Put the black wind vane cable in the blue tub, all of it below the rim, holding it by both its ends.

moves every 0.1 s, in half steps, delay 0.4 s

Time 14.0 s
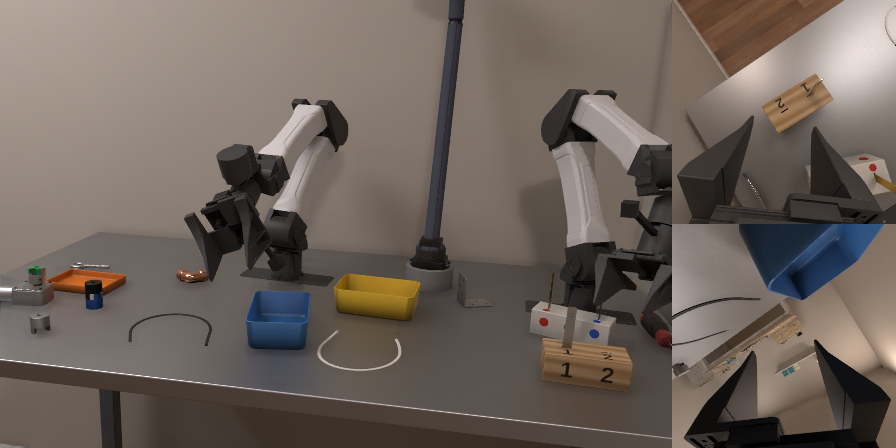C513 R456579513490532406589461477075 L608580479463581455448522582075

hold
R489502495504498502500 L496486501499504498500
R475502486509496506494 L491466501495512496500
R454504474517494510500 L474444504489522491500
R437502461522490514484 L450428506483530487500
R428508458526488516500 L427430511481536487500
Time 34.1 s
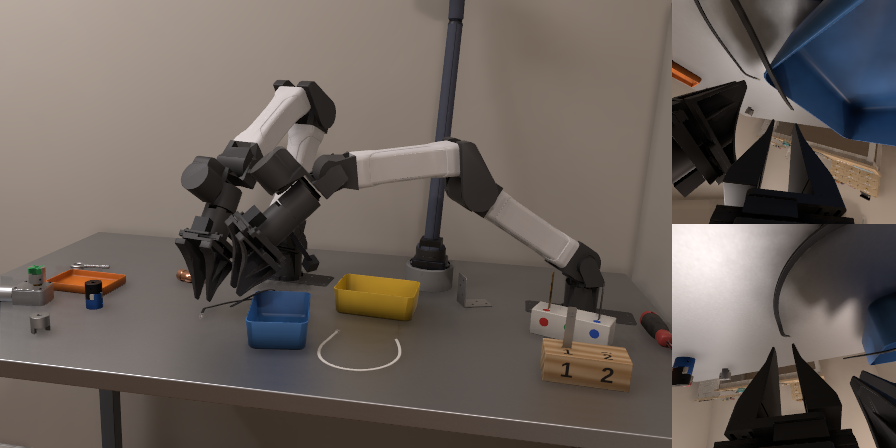C513 R441598526478578441594500465022 L457586513426563477544520412025

R501516504
hold
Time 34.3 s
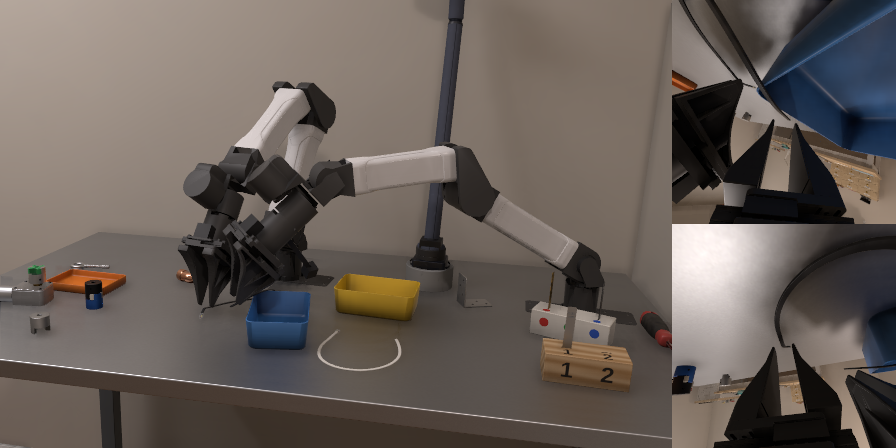C513 R442602527478578441594500465022 L457590513427564478544520412025

hold
L495524504500502497500
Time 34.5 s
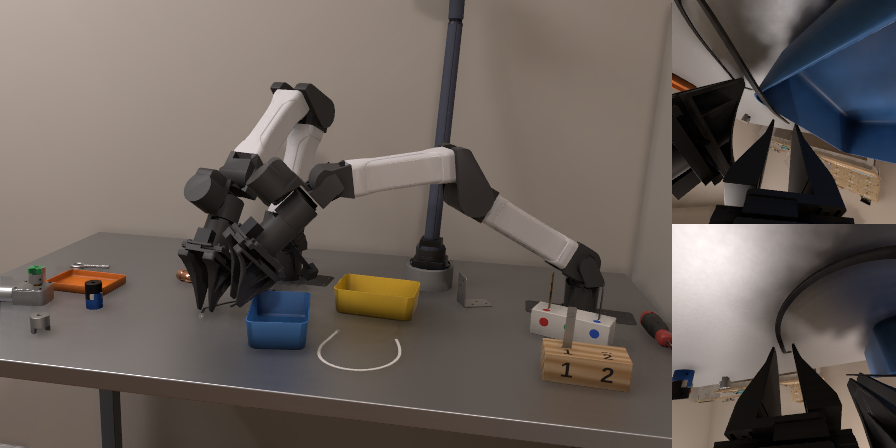C513 R442604527477577441594500465022 L457591513427565478544520413025

R501514504502500499479 L492528503500502497475
L492526503
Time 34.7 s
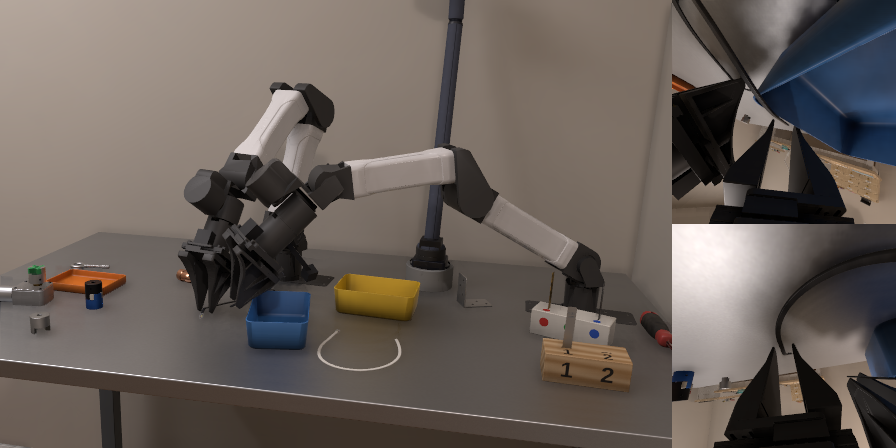C513 R441604527477577440594500465022 L457592513427565478544520412025

hold
hold
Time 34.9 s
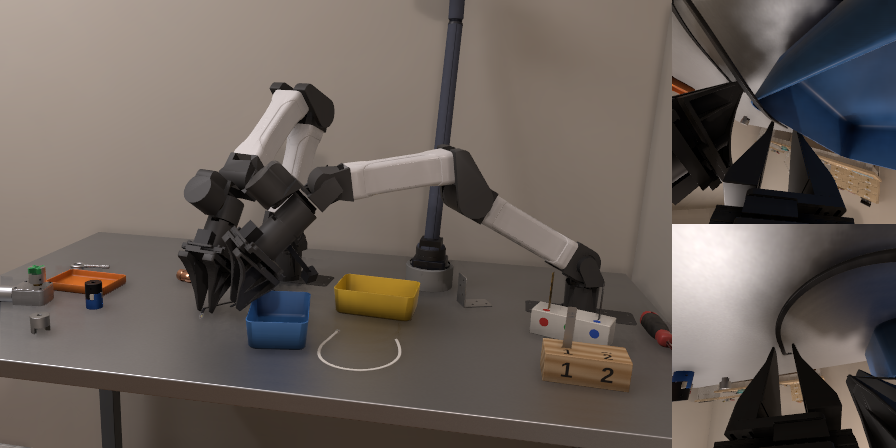C513 R441604527477577440594500465022 L457592513428565478544520412025

R497512507504500502500 L498506504
R497494507504492505500 L501484504498506501500
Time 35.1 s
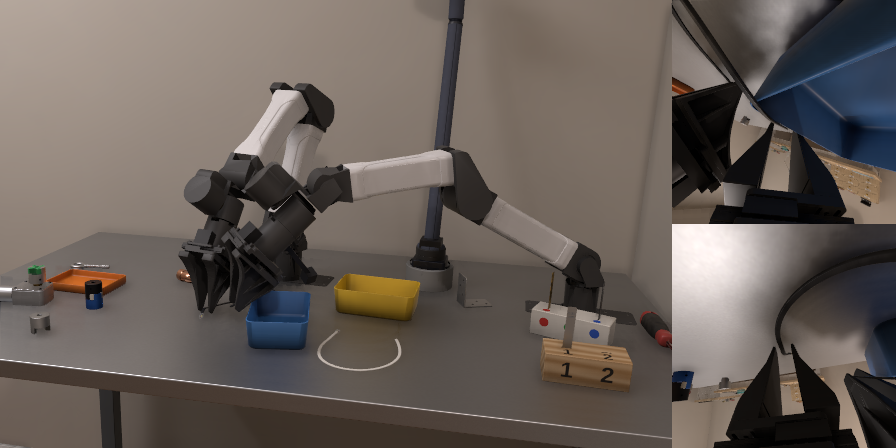C513 R442604526479577440594499465009 L456593513427565478544520412021

R497476510505480506500 L504460505495508504500
R499456508504468509500 L508440504492512506500
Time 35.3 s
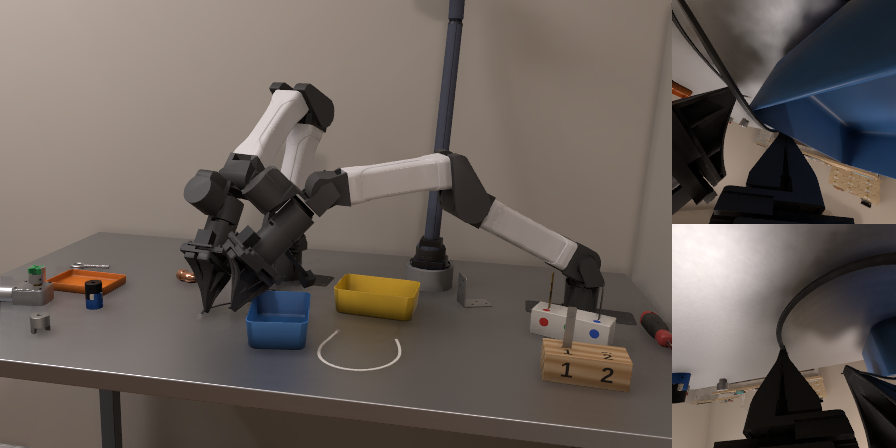C513 R442604526479577440594499465000 L456595513428566478544520412000

R498438501501460512500 L513422501490512510500
R499428496496456515500 L512410503491514511500
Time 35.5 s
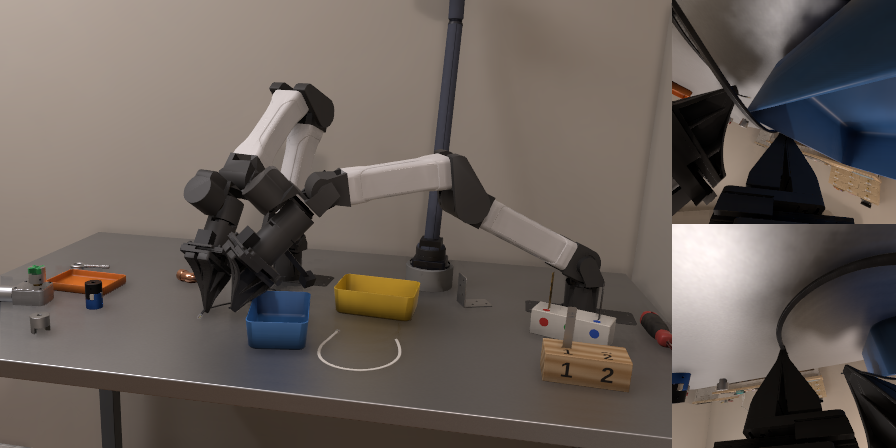C513 R442604526479577440594499466000 L456594513428566478544520412000

R500426497495454514500 L510406500491514511500
R503430500497454512500 L509410496490514510500
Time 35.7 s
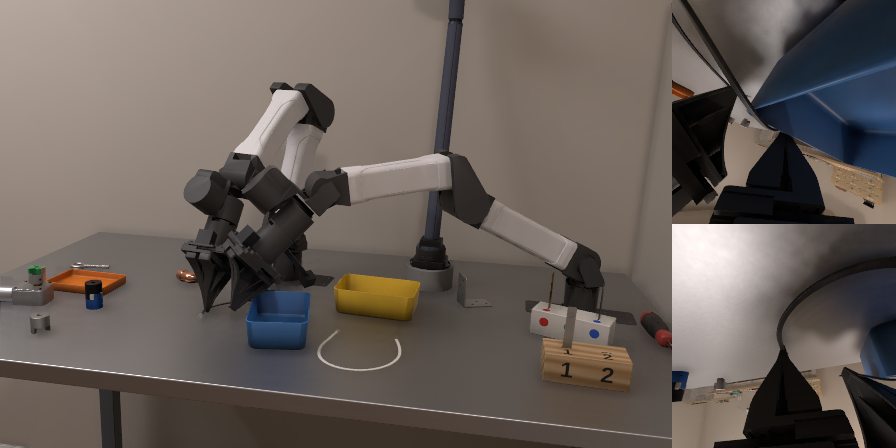C513 R442603527481578440595500470000 L456593513427565479543519411000

R506432501497454512500 L516424491490512507500
R511432502497454512500 L519430489492510506500
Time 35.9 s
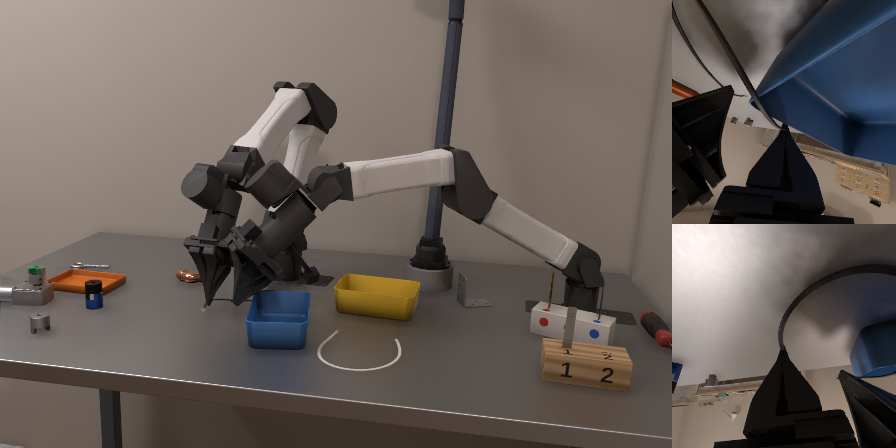C513 R443600528486579440598503481000 L457590513427565480540517410000

R513432501495454514500 L522432489492508506500
R516432501494454512500 L526438491492508503500
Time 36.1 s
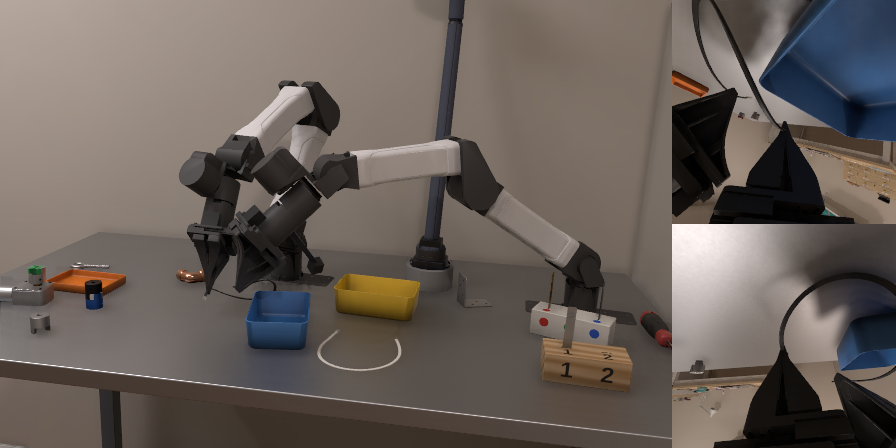C513 R443594528491578438600507494000 L458583513424562481536515408000

R517436500494454512500 L527444493494508502500
R523434501494454512500 L527452493494508499500
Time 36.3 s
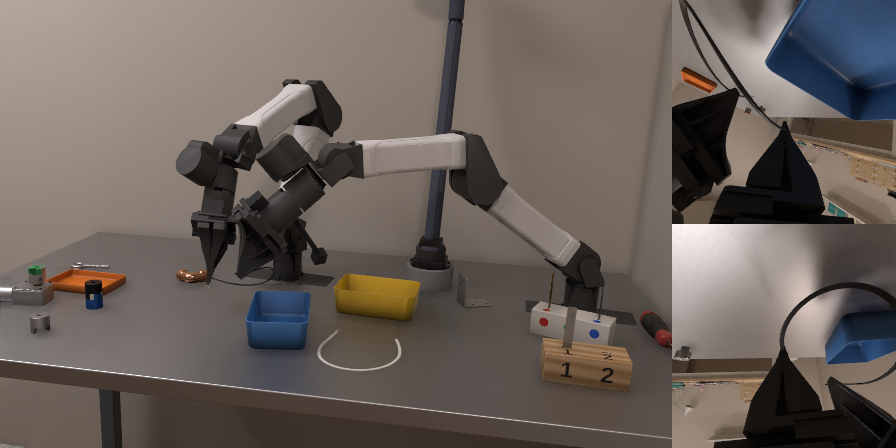C513 R443589528497578437599510508000 L459578513422560482532513406000

R524436500492454513500 L529458492496508498500
R530438498491454511500 L529462492496508498500
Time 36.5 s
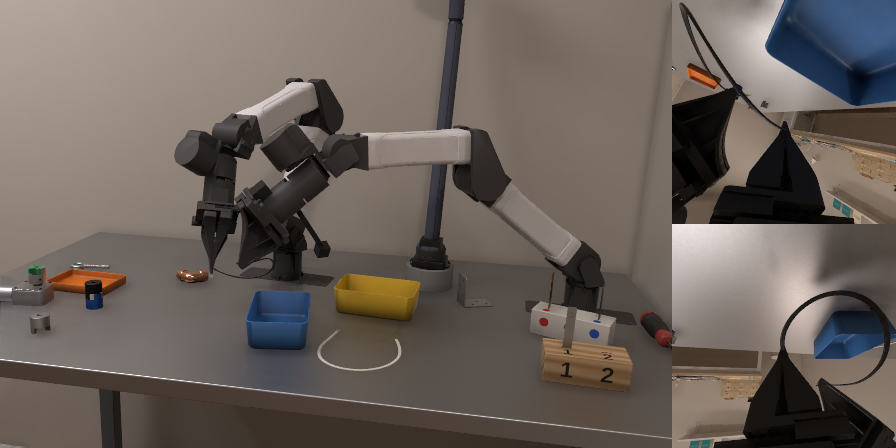C513 R444584529503578437597514521000 L460573512421558483529512405000

R534444495491454511500 L529458492496508498500
R541448492491452511500 L527456493
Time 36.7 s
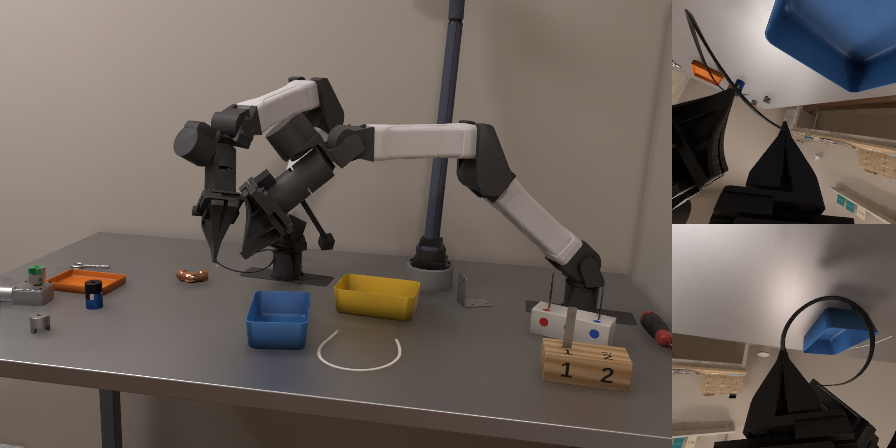C513 R446579529509577437592517534000 L461569511420557483527510404000

R547452490493452510500 L527456493496506498500
R552460487491452509500 L524458492496506501500
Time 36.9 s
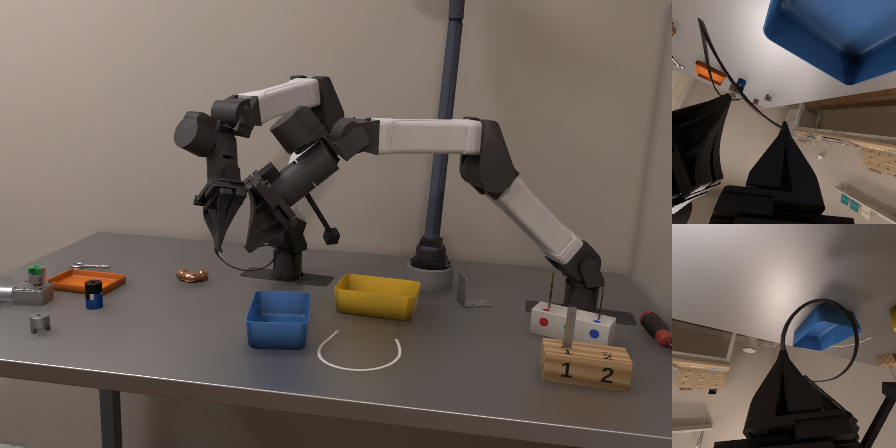C513 R448574529515577438586520546000 L463567511420558484525508404000

R555466487491452509500 L527460493496506501500
R557474486491452509500 L525464494
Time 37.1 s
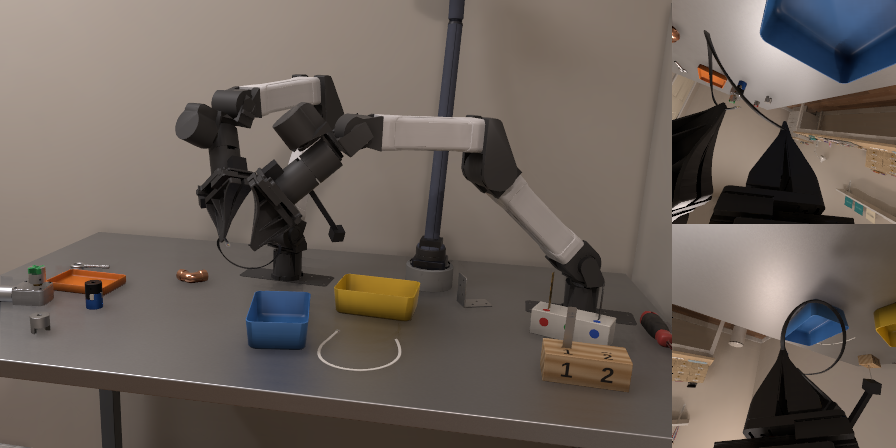C513 R451570529521576439579524557000 L465566510421559486523507403000

R558480485491452509500 L525474497499504498500
R559486482490452507500 L522486496499504496500
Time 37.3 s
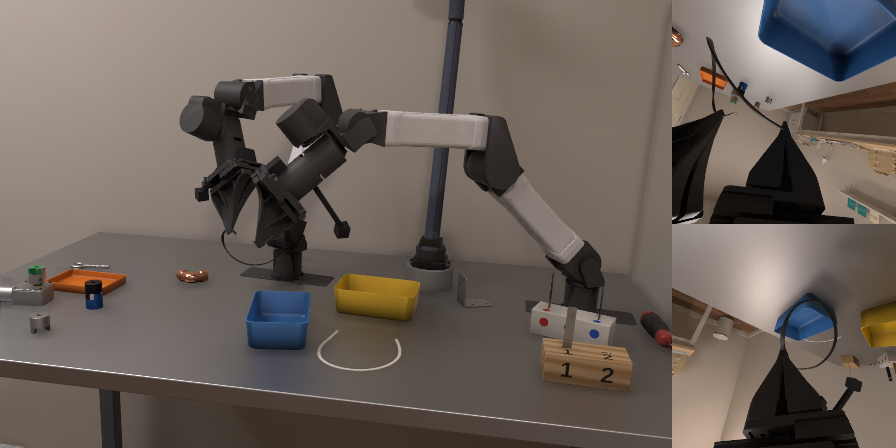C513 R454566529527576441569528567000 L467565510422561486522506403000

R560490481490452507500 L522488499498504494500
R559494479490452507500 L516482498
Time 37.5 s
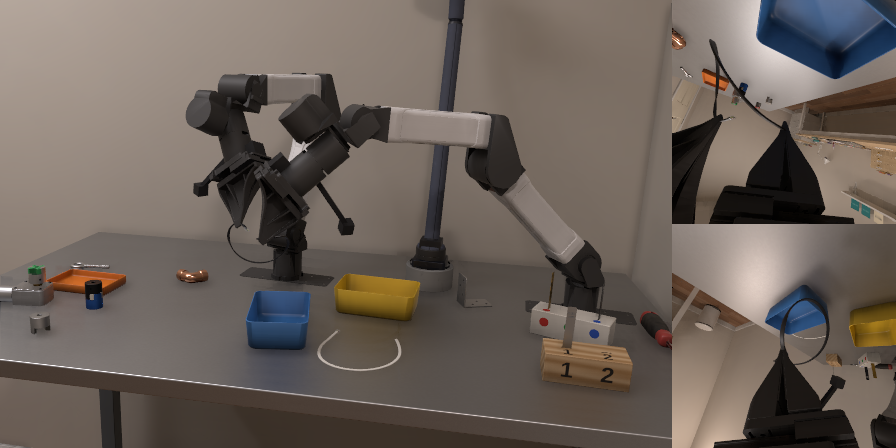C513 R459564528532576443559531575000 L469563509422561487520505402000

R559498479489452505500 L512478496499502498500
R556502482489456505500
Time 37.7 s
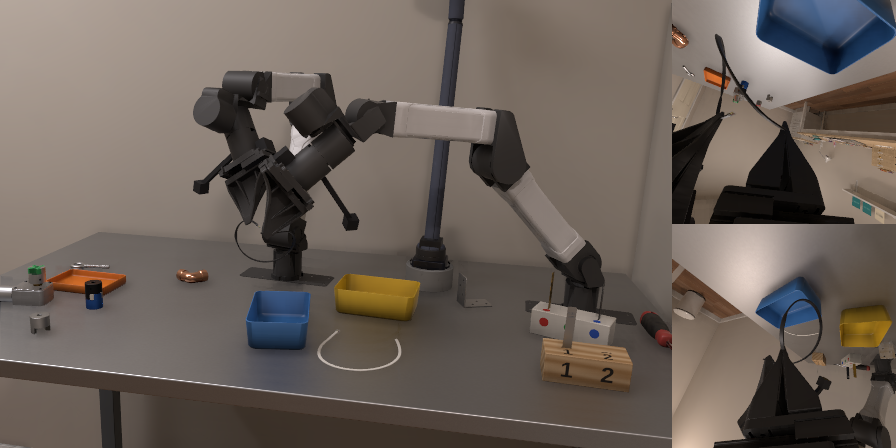C513 R463562527538575446547534581000 L470561509421560487519505402000

R551502482489458505500 L508478497499502498500
R543504484491466504500 L502490496500502497500
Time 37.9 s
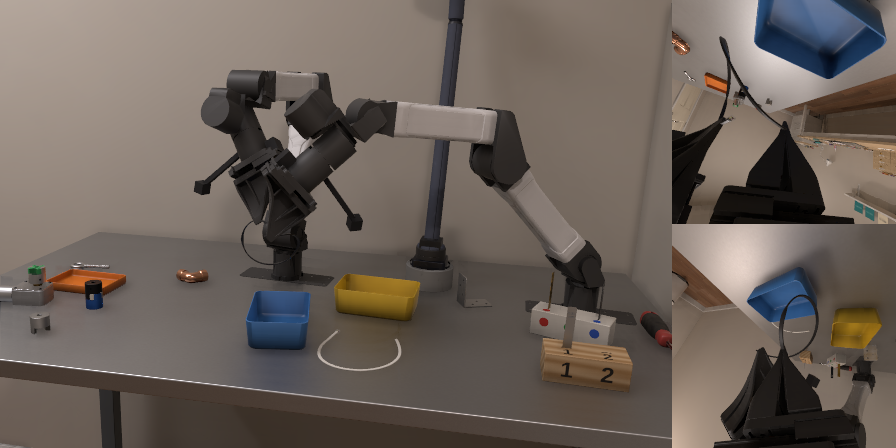C513 R468562525543575450535537586000 L472562509424563488518504402000

R533506488494474502500
R521502492496482501500
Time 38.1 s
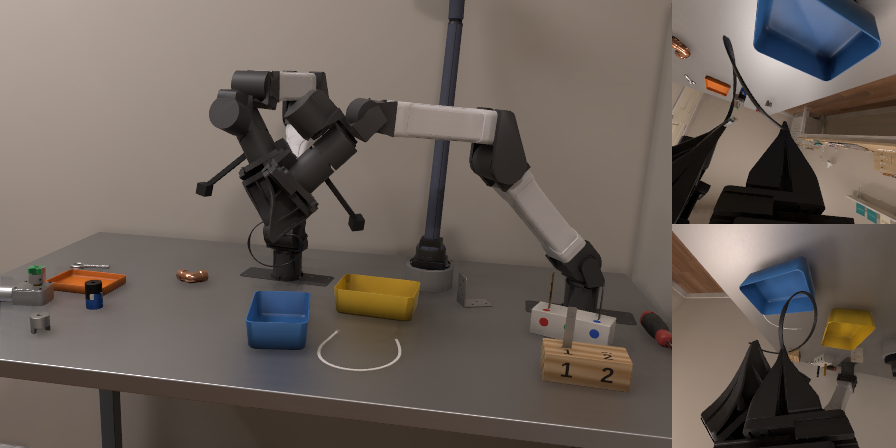C513 R473562524548575454522540589000 L473562509424564488518503402000

hold
hold
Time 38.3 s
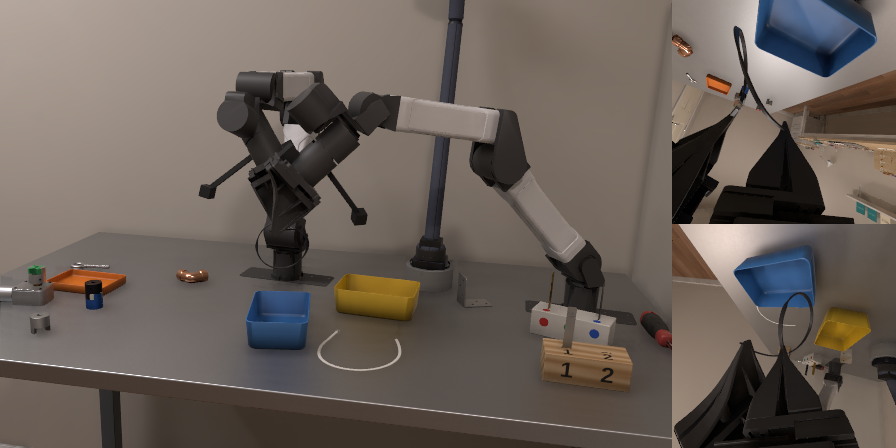C513 R477562523552575458510543590000 L474560509424564488518503402000

hold
R502516489 L495532486
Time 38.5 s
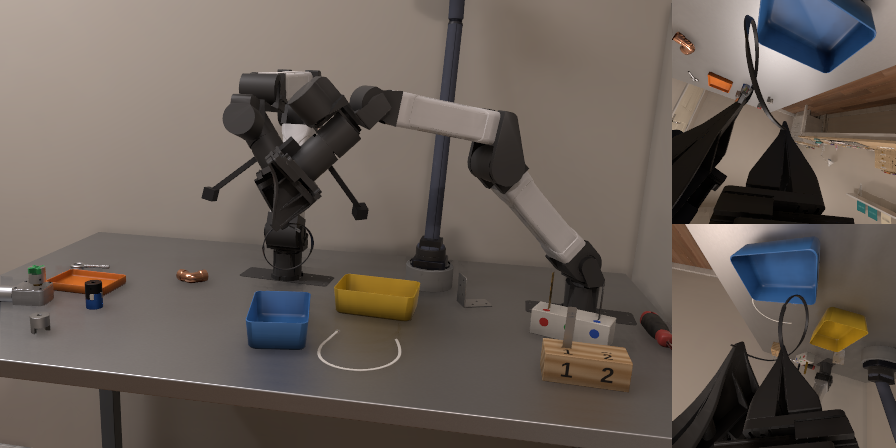C513 R480563522554574461503545589000 L474558509424564488518503402000

R498536480500494497500 L491550477500500497500
R495558476499494496500 L487570472499500496500
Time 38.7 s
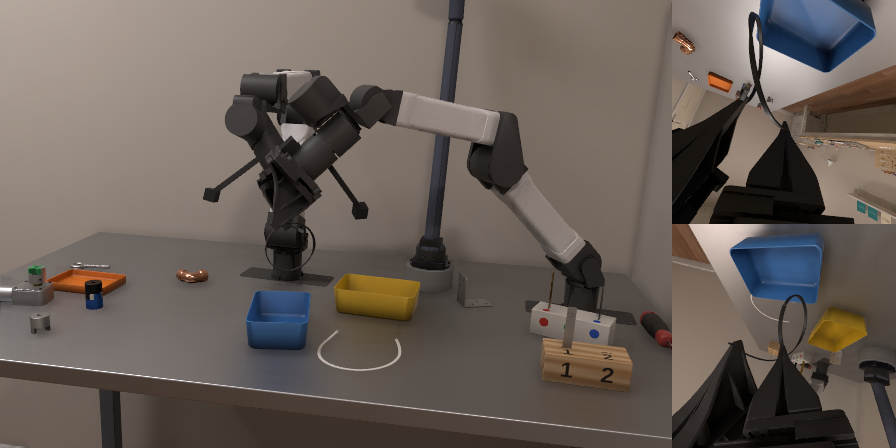C513 R481563521555574462500546589000 L474558509424564488518503402000

R496574481499494496500 L490588475501500492500
R495580484498494497500 L493592480
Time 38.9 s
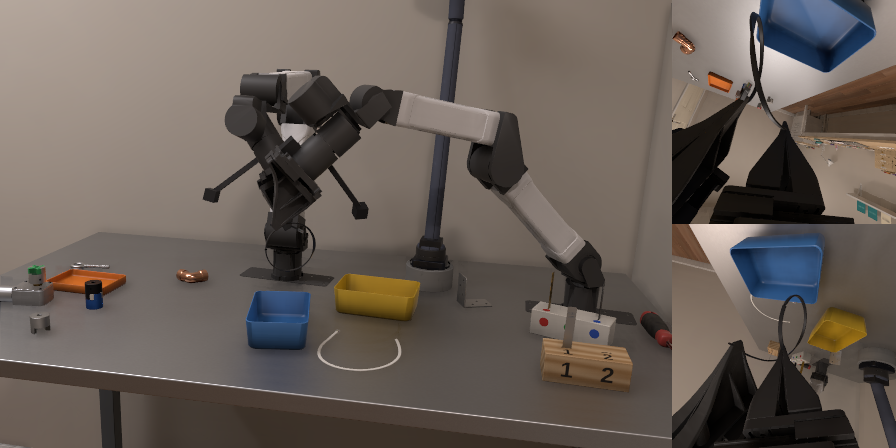C513 R481563521555574462499546589000 L474558509424564488518503402000

R498584484498494497500 L496594481
R502584479499494496500 L498598477502502496500
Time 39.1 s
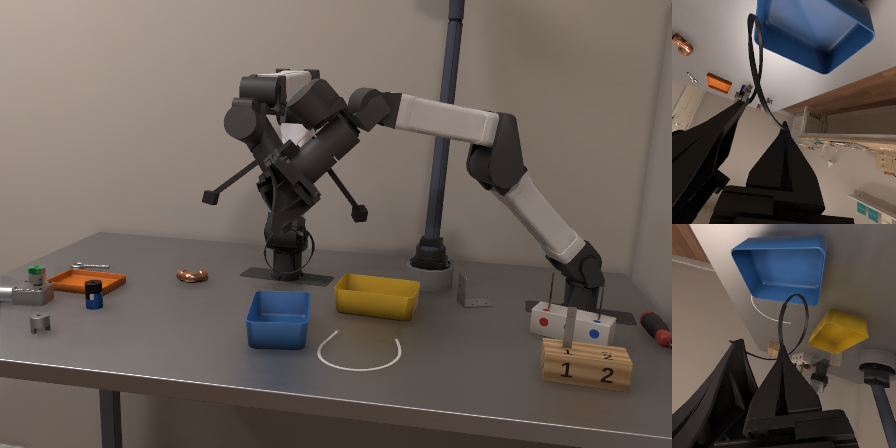C513 R480565520555574462499546589000 L473560507424564488518503402000

R505580476500494497500 L503590473501502494500
R506566471500494497500 L501566464
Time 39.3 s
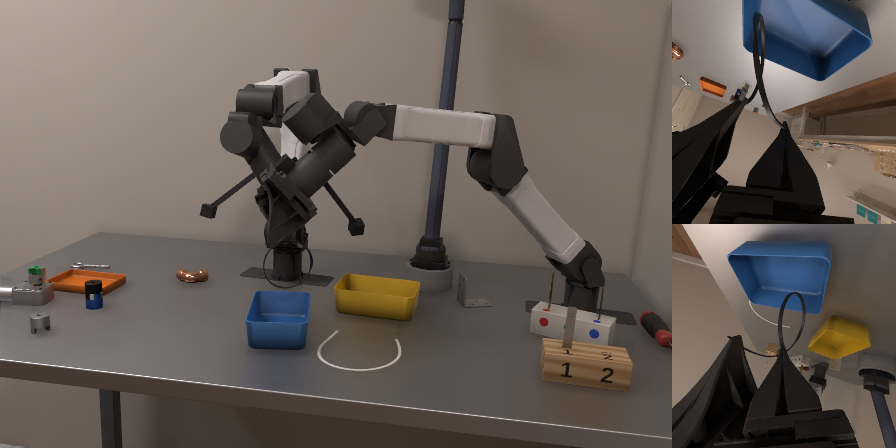C513 R480570518557574463498546589000 L472566505425565488518503402000

R508550470 L497552462
R510534473 L499544468
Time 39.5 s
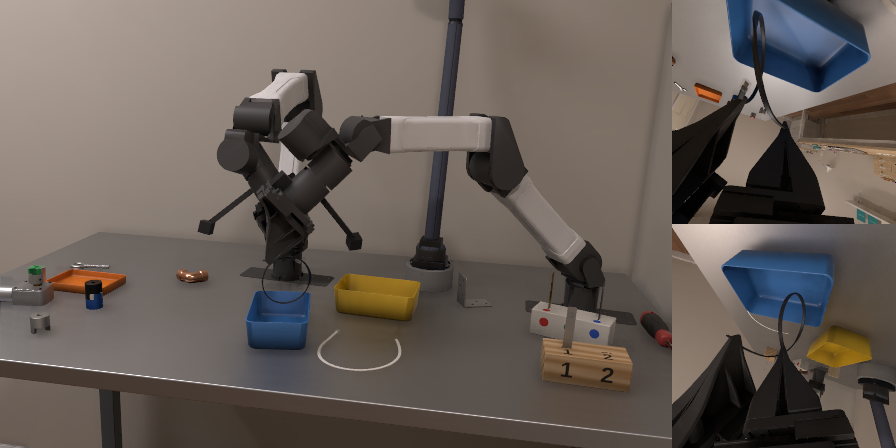C513 R480577516558573464496547588000 L471573504426566488518503402000

R510522483500496497500 L502540479502500496500
R507516493 L503536488
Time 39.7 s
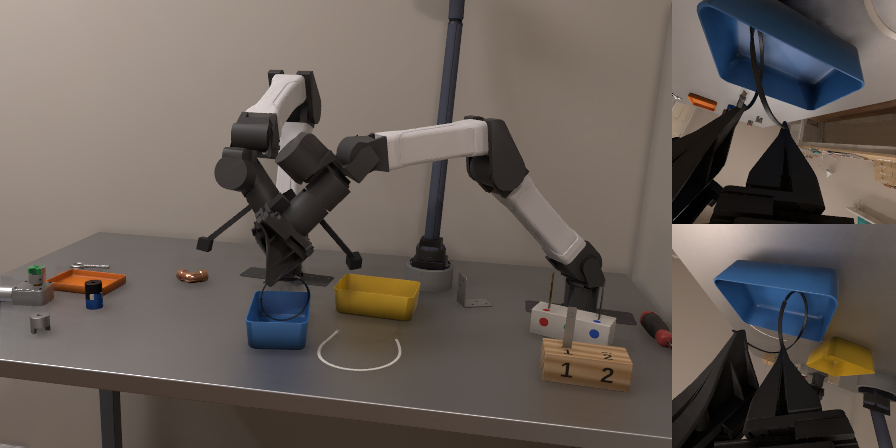C513 R480584514558573464495547588000 L472581502427568489518503402000

R506510498
hold
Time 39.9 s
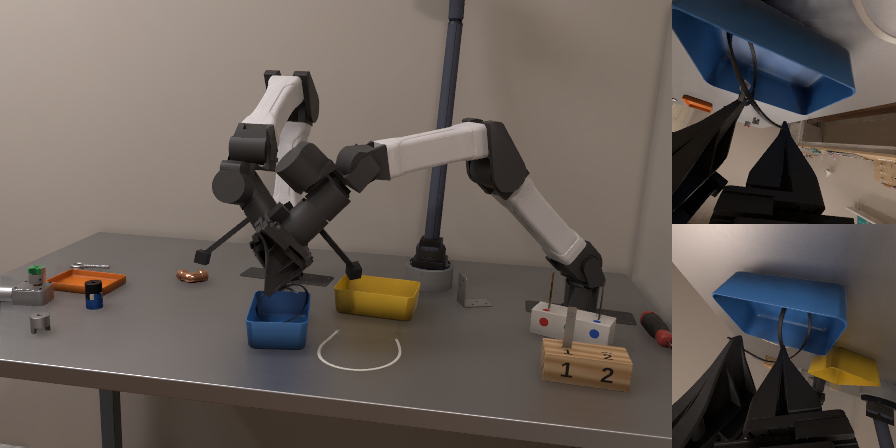C513 R480588511559573464495547588000 L472584499426567489518503402000

hold
R510512493500500497500 L501522494
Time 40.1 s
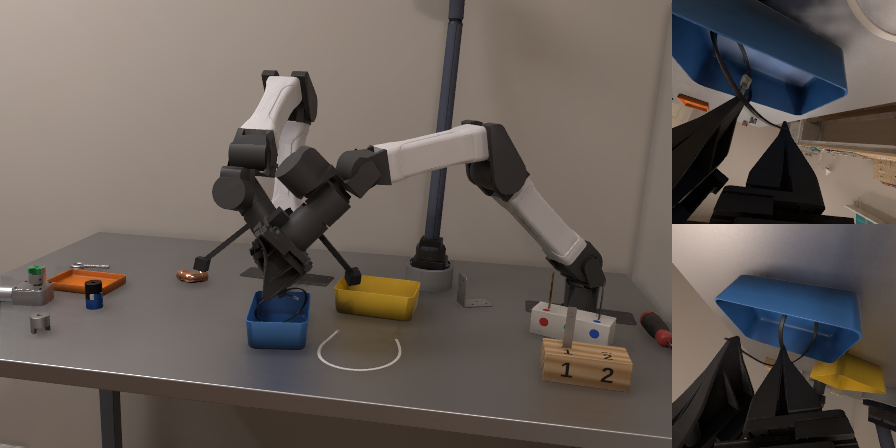C513 R480590509559573464494548588000 L472585497426566488518503402000

R509518486499500498500 L501532492
R510528483499502498500 L503544493
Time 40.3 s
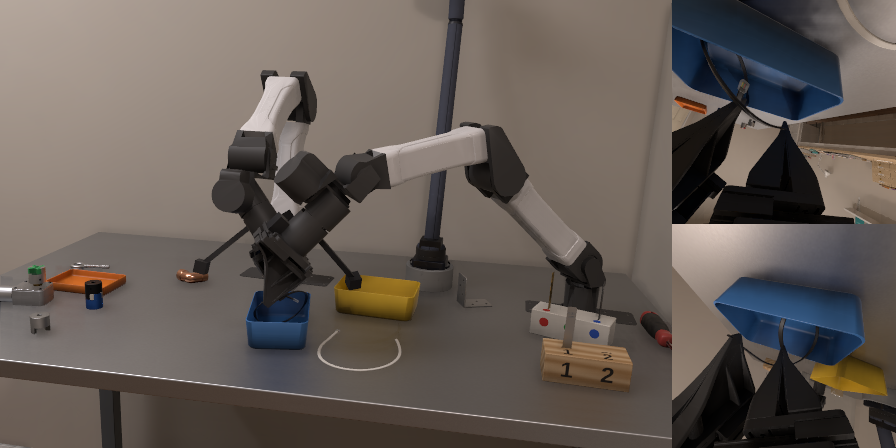C513 R480591509559573465494547588000 L472587496427567489518503402000

R509536489500504500500 L505554496
R506544495500506500500 L506562501
